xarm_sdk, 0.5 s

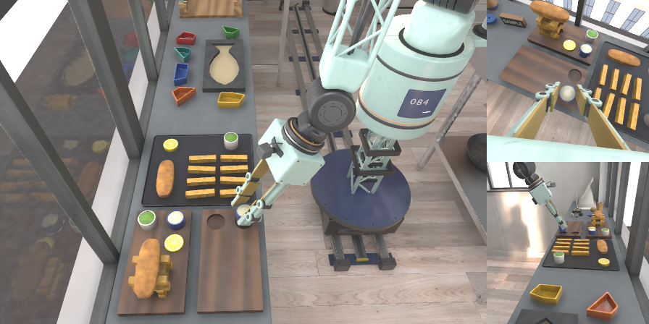R 556 -610 78, 13 -48 -87, -96 -27 0, 43. Camera 1009 -631 793, -64 3 -76, 3 100 1
arm.set_servo_cartesian([556.1, -610.1, 77.8, 179.8, -29.6, -74.4])
arm.set_gripper_position(208)

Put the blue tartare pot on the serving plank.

arm.set_servo_cartesian([556.2, -612.2, 58.2, 179.9, -29.6, -74.5])
arm.set_gripper_position(198)
